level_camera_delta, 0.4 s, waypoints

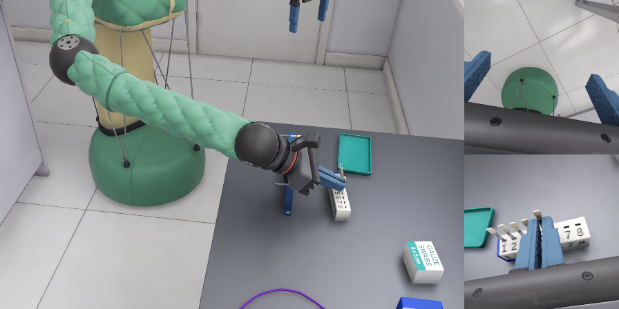R 247 693 775, 87 49 2, 0 6 -100, 4. L 223 543 1267, 0 100 0, -73 0 -69, 110. Camera 755, 2 62 78, 100 -3 0

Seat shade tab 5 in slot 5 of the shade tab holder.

R501510501496500501498 L500500500
